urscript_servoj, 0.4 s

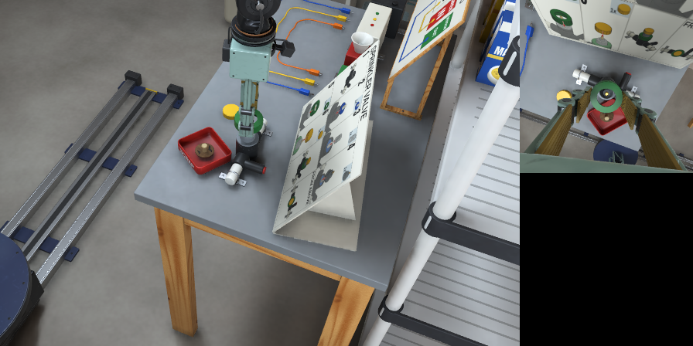R joints -30 52 86 0 42 -165, 803 439 137, 0 0 -100, 25 -97 0, 66. Torso joints 228. Camera 1111 -443 1083, -18 60 -78, 93 36 6
servoj([-0.5149, 0.9153, 1.4984, 0.0067, 0.7284, -2.8858])
rq_move(159)
set_torso([0.228])

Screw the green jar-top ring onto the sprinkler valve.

servoj([-0.5147, 0.9316, 1.4987, 0.0048, 0.7119, -2.8849])
rq_move(176)
